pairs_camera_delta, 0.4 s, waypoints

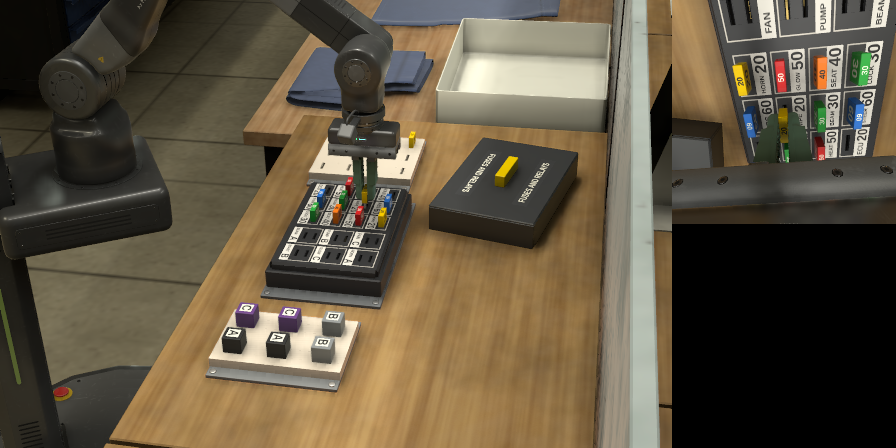R 50 -55 1859, 4 87 50, -97 -8 22, 8. Base. Camera 963, -4 -87 -50

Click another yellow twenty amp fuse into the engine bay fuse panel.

position x=-1 y=-1 z=+1 grip=-8
